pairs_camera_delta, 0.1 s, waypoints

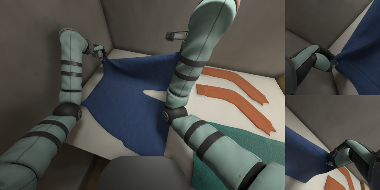R 166 -171 399, 3 45 89, 28 -86 42, 0, tips 14 26 105, 18 39 104, 3 40 105. L -231 -213 568, 2 45 89, -29 86 -42, 0, tips 16 -36 102, 19 -50 105, 5 -47 105. Base. Head 0 42. Camera 1232, 0 -53 -85

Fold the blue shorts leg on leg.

R: position x=+0 y=+0 z=+0 rotation rx=-0.6 ry=-0.1 rz=+0.2 grip=+1 thumb thumb_x=+3 thumb_y=+32 thumb_z=-16 index index_x=-4 index_y=-20 index_z=-12 middle middle_x=+0 middle_y=-10 middle_z=-5 | L: position x=+0 y=+0 z=+0 rotation rx=+0.1 ry=+0.0 rz=+0.0 grip=-1 thumb thumb_x=+0 thumb_y=-22 thumb_z=-11 index index_x=-2 index_y=+19 index_z=-9 middle middle_x=-1 middle_y=+10 middle_z=-5 | base forward=-37 left=+11 turn_left=+0.0 | head pan=+0.0 tilt=-0.2
